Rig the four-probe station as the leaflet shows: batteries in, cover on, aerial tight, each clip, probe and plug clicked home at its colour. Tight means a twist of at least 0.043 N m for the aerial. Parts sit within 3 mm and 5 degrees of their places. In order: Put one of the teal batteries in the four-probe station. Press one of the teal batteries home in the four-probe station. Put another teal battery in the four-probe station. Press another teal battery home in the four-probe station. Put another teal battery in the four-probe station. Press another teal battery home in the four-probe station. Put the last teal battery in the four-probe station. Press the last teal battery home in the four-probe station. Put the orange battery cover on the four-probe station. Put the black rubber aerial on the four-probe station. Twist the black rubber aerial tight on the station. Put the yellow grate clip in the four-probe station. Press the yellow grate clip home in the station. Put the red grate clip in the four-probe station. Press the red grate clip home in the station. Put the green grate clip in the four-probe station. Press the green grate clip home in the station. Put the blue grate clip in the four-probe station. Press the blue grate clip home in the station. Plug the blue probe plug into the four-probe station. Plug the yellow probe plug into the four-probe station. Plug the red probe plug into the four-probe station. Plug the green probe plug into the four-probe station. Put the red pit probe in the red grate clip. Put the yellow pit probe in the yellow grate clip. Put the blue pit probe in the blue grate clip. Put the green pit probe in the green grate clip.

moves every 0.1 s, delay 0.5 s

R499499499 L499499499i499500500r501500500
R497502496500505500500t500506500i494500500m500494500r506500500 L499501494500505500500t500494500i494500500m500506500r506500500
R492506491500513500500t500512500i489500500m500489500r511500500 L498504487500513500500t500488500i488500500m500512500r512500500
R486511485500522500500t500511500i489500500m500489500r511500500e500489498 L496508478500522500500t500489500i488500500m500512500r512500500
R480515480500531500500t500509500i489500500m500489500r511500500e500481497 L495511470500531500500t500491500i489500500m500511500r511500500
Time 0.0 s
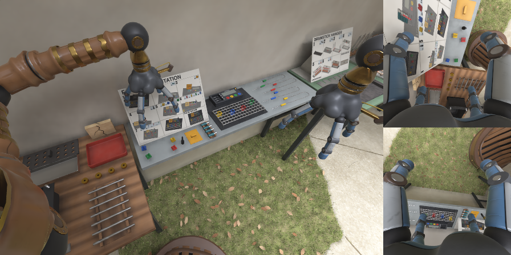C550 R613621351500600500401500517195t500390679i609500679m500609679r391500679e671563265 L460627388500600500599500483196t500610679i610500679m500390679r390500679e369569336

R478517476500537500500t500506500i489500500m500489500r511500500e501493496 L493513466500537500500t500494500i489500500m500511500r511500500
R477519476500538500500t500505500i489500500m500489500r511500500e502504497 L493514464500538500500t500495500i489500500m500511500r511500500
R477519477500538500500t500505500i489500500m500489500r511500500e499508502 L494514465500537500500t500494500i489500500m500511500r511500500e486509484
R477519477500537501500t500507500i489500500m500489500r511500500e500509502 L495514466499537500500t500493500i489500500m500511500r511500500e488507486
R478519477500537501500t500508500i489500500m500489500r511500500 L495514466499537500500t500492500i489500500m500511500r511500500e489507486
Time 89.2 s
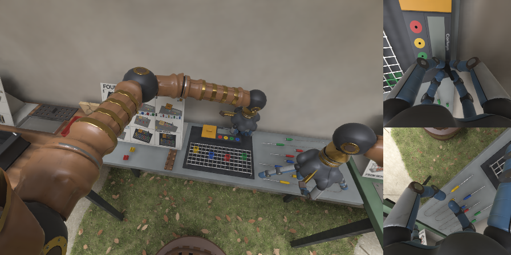C550 R605660316500600500515500599015t500482663i646500658m500518663r354500658e675576240 L566676397505595530429483568024t500522679i521501678m500479679r479501678e461584363

L499500499497452485500
L499499499498451485500e502520494
L499500498498451485500
L499499499498452485500
L499499499498452485500e504521492
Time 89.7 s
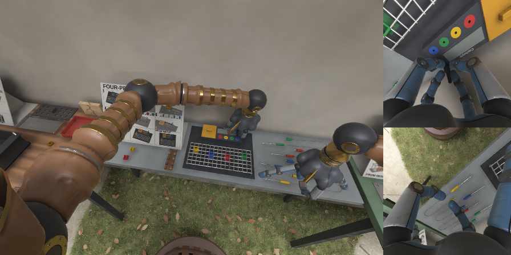C550 R605660316500600500515500599015t500482663i646500658m500518663r354500658e675576240 L566676397505595529401510486024t500522679i521501678m500479679r479501678e459594361

L499499499498452485500
L499499499498452485500e505522490
L499500499498451485500
L499500499498451485500e506521489
L499500499498452485500
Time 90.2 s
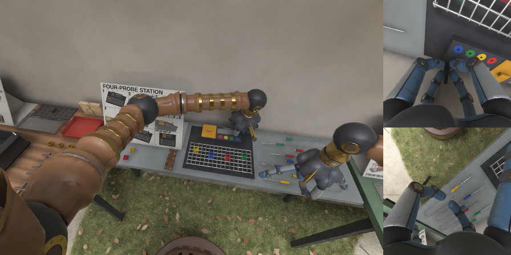C550 R605659316500600500515500599015t500482663i646500658m500518663r354500658e674576240 L566676397505595529458529414024t500522679i521500678m500479679r479501678e459606357

L499499499498452485500e507520488
L499499499498452485500
L499499499499455486500
L498500499499472492500e506510492
hold
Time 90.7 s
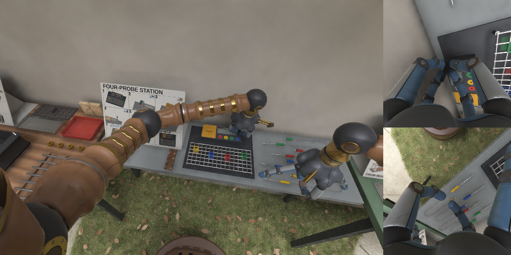C550 R605659316500600500515500599015t500482663i646500658m500518663r354500658e674576240 L566676397505596529552522417024t500522679i521500678m500479679r479501678e461619351

L499498500501499500500
hold
hold
Lt500497500i498500501m500502501r502499501
Lt500494500i496500501m500505501r504499501
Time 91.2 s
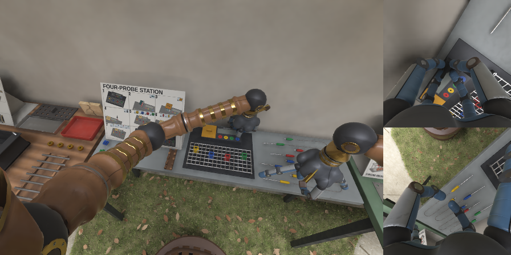C550 R605659317500600500515500599015t500482663i646500658m500518663r354500658e674576241 L565676397505596529593506464024t500522679i521500678m500479679r479501678e463626346

Li495500500m500505500r505500500
Lt500495499i494500499m500506499r506500499
Li495500498m500505498r505500498
Lt500494497i491500495m500510495r509500495
Lt500490494i486500491m500514491r514500491
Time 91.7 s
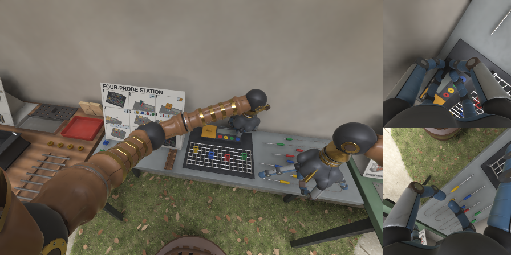C550 R605660316500600500515500599015t500482663i646500658m500518663r354500658e674576241 L566676397505595529593507464022t500520679i521500679m500479679r480500679e463626346

Li485500491m500514491r515500491
Lr514500492
hold
L499498499500503501500
L499498499501521506500m500513493
L499498498503539512500e496482512
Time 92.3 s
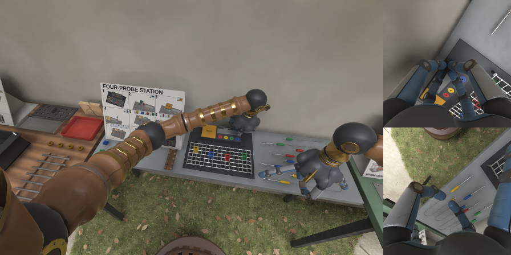C550 R605660316500600500515500599015t500482663i646500658m500518663r354500658e674576240 L566676397505596529593507464011t500515678i516501678m500485678r484500678e463626346

L499498499503547514500
L499498499502549515500m500515492e496476514
L498498499502549515500
L498498499502548515500t500493496i488502493m501516490e498476512
L498498499502548515500
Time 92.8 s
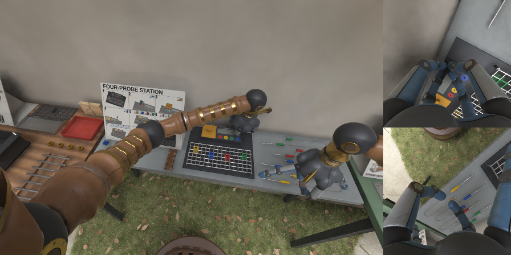C550 R605659316500600500515500599015t500482663i646500658m500518663r354500658e674576240 L566676397505595530576516437011t500515678i516500678m500484679r485500678e462623349

L499498500503548515500e501476510
L499498499503548515500
L498498499503549515500i490503495r514499492e502476509
L499498499502549515500
L499498499502548515500
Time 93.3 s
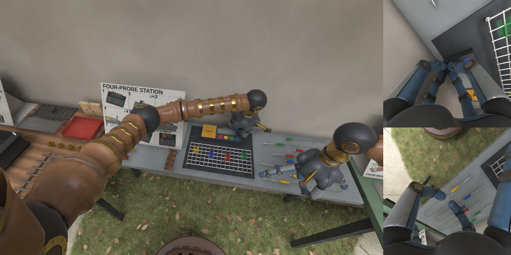C550 R605659316500600500515500599015t500482663i646500658m500518663r354500658e674576240 L566676397505595529489530405011t500514677i515499677m499483679r484500678e459610355

L499498499503548515500i491502496m503515491r515498491e505478506
L499498499503548515500
L499498499503548515500
L499499499503547515500t499491495i492502496m503514492r516497490e506481503
L499499499503546514500
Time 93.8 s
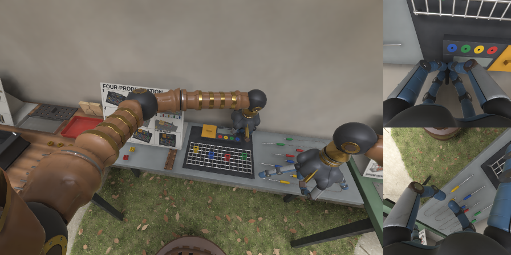C550 R605659316500600500515500599015t500482663i646500658m500518663r354500658e674576240 L566676397505595529412518456011t500515678i514500676m499485678r483501679e459598360

L498498499503546514500m502512493e506482503
L498498499503546515500
L498499499503546515500e507485501
L499498499503546514500t499489494m501510495r515498491
L499498500503546514500e508484501
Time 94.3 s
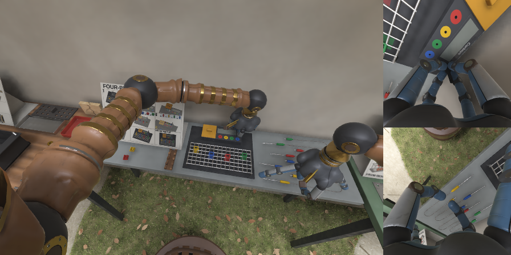C550 R605660316500600500515500599015t500482663i646500658m500518663r354500658e674576240 L566676397505595530411491544011t500516679i514501677m500486677r484501679e460587363

L499499500502534511500
L499499499501515505500
Lt499488493i489499495m500509496r513499493
hold
Lt499488493r512499493
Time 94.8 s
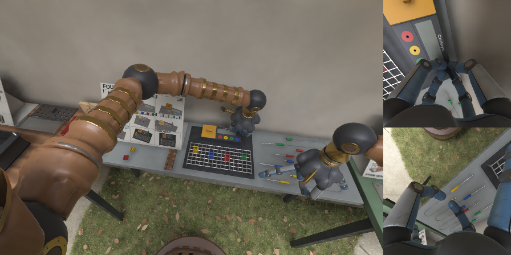C550 R605659316500600500515500599015t500482663i646500658m500518663r354500658e675576240 L566676397506595529482472594011t500517679i515502678m501487676r485500678e462577364

Lt500494497i495500497m500504498r506500497
Lt500501500i501500500m500501500r501500500
Lm500499500r499500500
L498499500t500501500i502500500m500498500r498500500
Lt500502499i502500499m500498499r498500499
Lt500503499i503500499m500497499r497500499
L499499499m500497500
hold
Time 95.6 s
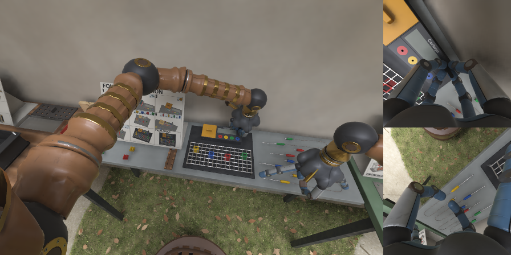C550 R605659316500600500515500599015t500482663i646500658m500518663r354500658e675576240 L566675397505595529496471596014t500519680i517502679m501486677r484500678e463576364

Li501499501r499500501
L499499499i501499500m499498501r499500501
L499500499500488496500i501498501m499498502r498500501
L499500499499469490500m499498502
L499499499498457486500m500498501r499500501e498516498
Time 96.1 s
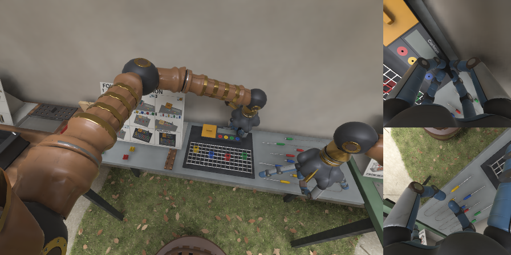C550 R605659316500600500515500599015t500482663i646500658m500518663r354500658e674576240 L566675397505595529496471596021t500522679i520502678m501482677r481500677e463576364

L498499499497454486500
L499499499497454486500m500499500e499516497
L499500499498454486500
L499499500498453486500e500516497
L499500499498454485500
L499499499498454485500
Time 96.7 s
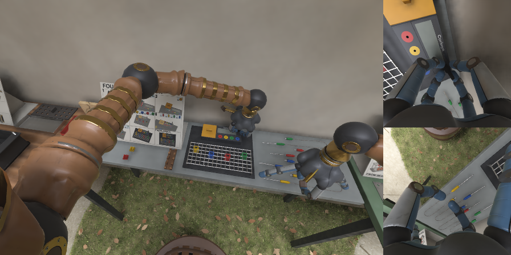C550 R605659316500600500515500599015t500482663i646500658m500518663r354500658e674576240 L566676397505595530447477582024t500522679i521500679m500479679r479500679e461583363

L499499499498453485500e501519495
L499499499498452485500
L499499499497451485500e502520494
L499500499497451485500
L499499499498452485500
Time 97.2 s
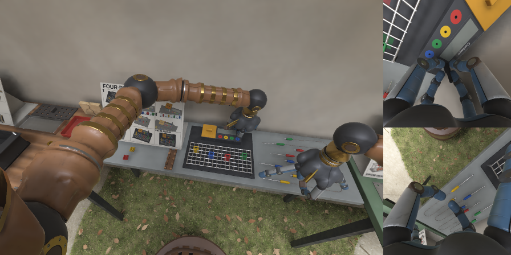C550 R605659316500600500515500599015t500482663i646500658m500518663r354500658e674576240 L566676397505595530401502510024t500522679i521500679m500478679r479500679e459592362

L499500499498452485500e503520492
L498499499498452485500
L499499499498452485500
L499500499498451485500e506523489
L499499500498451485500
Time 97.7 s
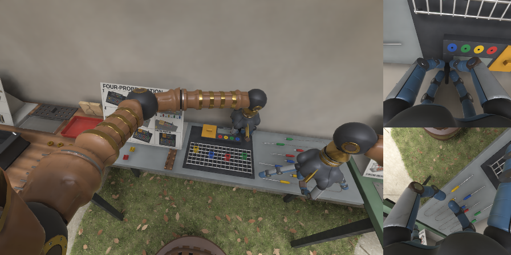C550 R605659316500600500515500599015t500482663i646500658m500518663r354500658e674576240 L566676397505596529437526427024t500522679i521500679m500478679r479500679e459604358

L499499499498452485500e507521488
L499500498498452485500
L499499499498452485500e509520487
L499500499498458487500
L499499499500476493500
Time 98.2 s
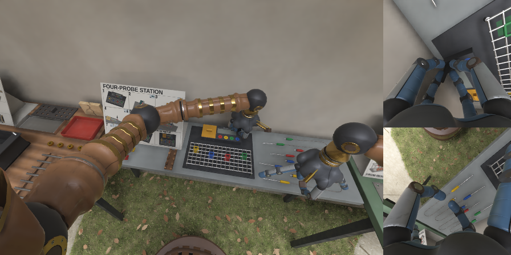C550 R605659316500600500515500599015t500482663i646500658m500518663r354500658e674576240 L566676397505596529529527408024t500522679i521500679m500478679r479500679e460616353

L499499499
L499499499
hold
L499499499500500500500t500496500i496500500m500503500r504500500
Lt500495500i495500500m500504500r505500500
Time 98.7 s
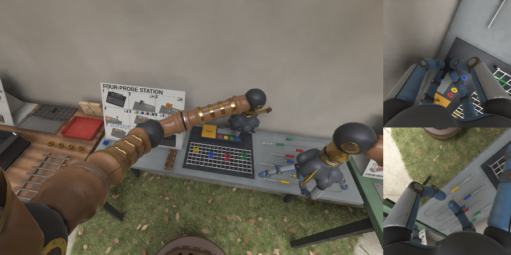C550 R605659316500600500515500599015t500482663i646500658m500518663r354500658e674576241 L566676397505596528592506462024t500522679i521500679m500478679r479500679e463626346

Lt500495500i494500500m500505500r505500500
Lt500495500i495500500m500505500r505500500
Lt500498500i498500499m500503500r502500499
Lt500497498i493500496m500505497r506500496
Lt500494496i488500493m500510494r512500493
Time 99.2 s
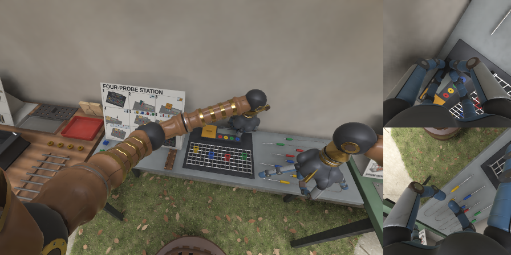C550 R605659317500600500515500599015t500482663i646500658m500518663r354500658e674576241 L566676397505595529593506464019t500519679i519500679m500480679r481500679e463626346

Lt500491494i484500490m500513491r515500491
Li485500491r514500492
Lm500512493
L499498499501506502500
L499498499502525508500e498486509
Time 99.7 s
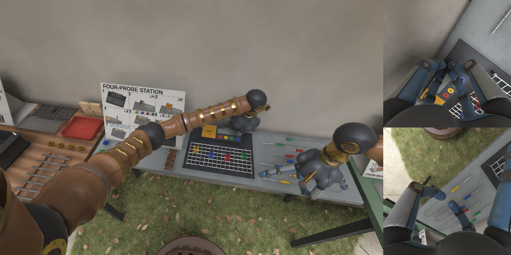C550 R605659316500600500515500599015t500482663i646500658m500518663r354500658e674576241 L566676397505595529593506464012t500515678i516500679m500484678r484500679e463626346

L498498499502541513500t500493496
L498498499502548514500e495477514
L498498499502549515500
L498498499503548515500e498476513
L499498499503548515500m501514492r513499493
L499498499502549515500i487502493e500476511
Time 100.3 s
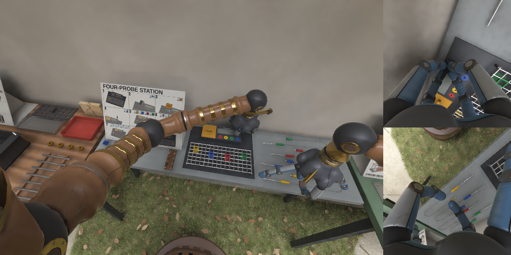C550 R605659316500600500515500599015t500482663i646500658m500518663r354500658e674576240 L566677397504595530574517435011t500514677i516499678m500484678r485500678e462622349

L498498500502549515500
L498498500502548515500i488503494m503515491r514498492e501476509
L499498500503548515500
L499498499503548515500e504477507
L499498499503548515500i490502495m503514492r515497491
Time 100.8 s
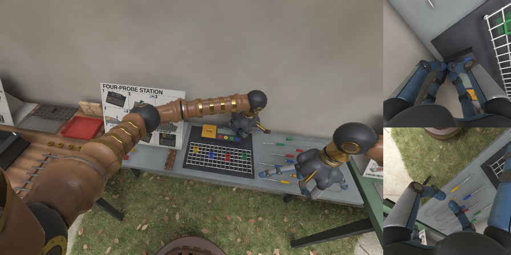C550 R605659316500600500515500599015t500482663i646500658m500518663r354500658e674576240 L566676397505595530485530406012t500514677i514499678m499483678r484501679e459609356

L499498500503548515500
L499498500503548515500e505479505
L499499500503548515500
L499499499503547515500e507479504
L499499499503546515500i491502495m503511493r516497490
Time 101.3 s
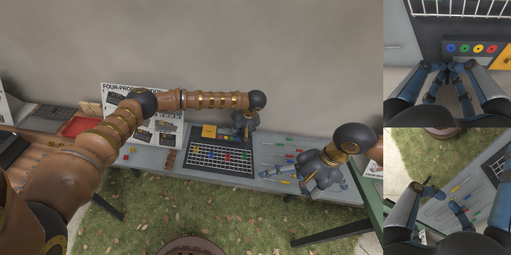C550 R605660316500600500515500599015t500482663i646500658m500518663r354500658e674576240 L566677397505595530410518460012t500515678i514499677m499484678r483501679e459597360

L499499500503546515500
L499499500503546514500e505486501
L499498499503546514500t499491494m502509495r515497491
L499498499503546514500e508484501
L499499499503545514500t499490494i489500494m501508496r514499492
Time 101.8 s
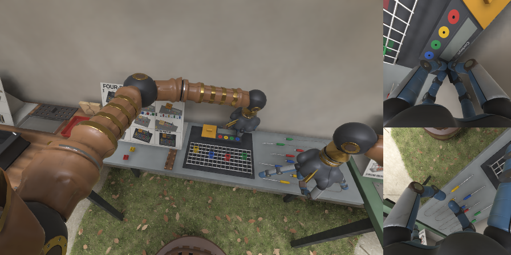C550 R605659316500600500515500599015t500482663i646500658m500518663r354500658e675576240 L566676397505595530412490547011t500516678i514500677m499486677r483501679e461586363

L498498499502530510500
L498498499501511504500t499489494i488500494m499508497
hold
Lt499492496i492500496m499504499r509500495
L499499499m499503499r509500496
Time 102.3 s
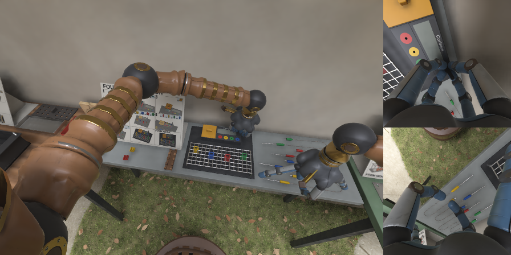C550 R605660316500600500515500599015t500482663i646500658m500518663r354500658e674576240 L566677397506595530485471595011t500517678i516502678m502486676r485500678e462578364

L499499499500500500500r509501496
Lt500495497i495500498m499502499r506500497
Lt500499500i499500500m500501500r501500500
Lt500501500i501500500m500499500r499500500
Lt500501500i501500500m500499500r499500500
Lt500502499i502500499m500498500r498500499
Lt500502499i503500499m500497500r498500499
